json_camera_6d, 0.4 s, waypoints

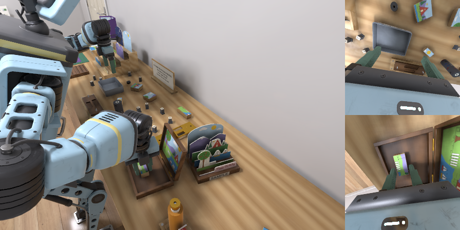R -100 186 716, 1 77 64, 92 -26 30, 35. L -343 -261 1138, 4 81 59, 54 48 -69, 110. Base. Camera 605, -4 -81 -59
{"right": {"position": [-0.100, 0.186, 0.716], "rotation": [-0.392, -0.584, 0.711, 0.920, -0.257, 0.296], "gripper": 0.035}, "left": {"position": [-0.343, -0.261, 1.138], "rotation": [0.840, -0.342, 0.421, 0.542, 0.478, -0.691], "gripper": 0.110}, "base": [0.000, 0.000, 0.000]}

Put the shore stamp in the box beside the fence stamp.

{"right": {"position": [-0.100, 0.172, 0.707], "rotation": [-0.392, -0.582, 0.713, 0.920, -0.255, 0.298], "gripper": 0.041}, "left": {"position": [-0.343, -0.261, 1.138], "rotation": [0.840, -0.342, 0.421, 0.542, 0.478, -0.691], "gripper": 0.110}, "base": [0.000, 0.000, 0.000]}
